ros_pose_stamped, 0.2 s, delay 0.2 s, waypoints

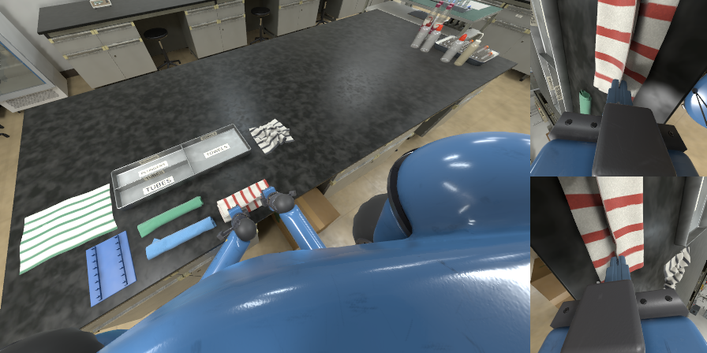R 433 -154 812, 61 11 -78, 77 13 62, 2. L 405 5 815, 64 11 -76, -75 -12 -65, 2. Base. Head -21 59. Camera 93 -24 1590, 48 -19 -86, -36 -93 0
right_pose: {position: {x: 0.4333, y: -0.1535, z: 0.8116}, orientation: {x: 0.610, y: 0.721, z: 0.253, w: 0.212}}
right_gripper: {position: 0.0019}
left_pose: {position: {x: 0.4045, y: 0.0053, z: 0.8148}, orientation: {x: -0.714, y: 0.607, z: -0.225, w: 0.266}}
left_gripper: {position: 0.0021}
base: {forward: 0.0000, left: 0.0000, turn_left: 0.000}
head: {pan: -0.372, tilt: 1.030}

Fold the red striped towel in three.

right_pose: {position: {x: 0.4310, y: -0.1538, z: 0.8107}, orientation: {x: 0.586, y: 0.693, z: 0.322, w: 0.269}}
right_gripper: {position: 0.0000}
left_pose: {position: {x: 0.4014, y: 0.0046, z: 0.8112}, orientation: {x: -0.693, y: 0.588, z: -0.271, w: 0.318}}
left_gripper: {position: 0.0049}
base: {forward: -0.0002, left: 0.0004, turn_left: 0.000}
